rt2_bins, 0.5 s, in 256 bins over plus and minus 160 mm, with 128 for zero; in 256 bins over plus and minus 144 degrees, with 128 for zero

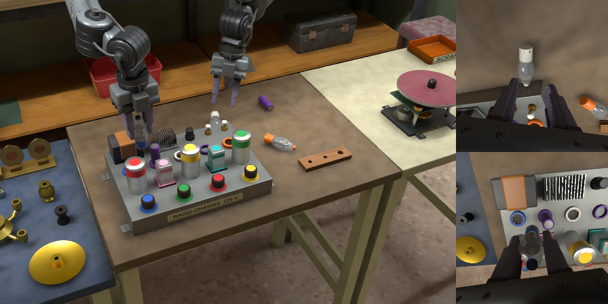R 208 -236 171, 0 1 -100, -10 99 1, 34. L 64 39 91, 17 -22 -96, 49 86 -11, 41. Base. Camera 1131 -442 880, -70 32 -64, 41 91 2

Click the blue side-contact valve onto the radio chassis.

0 124 105 88 128 128 124 255 104 119 111 138 136 135 143 128 128 128
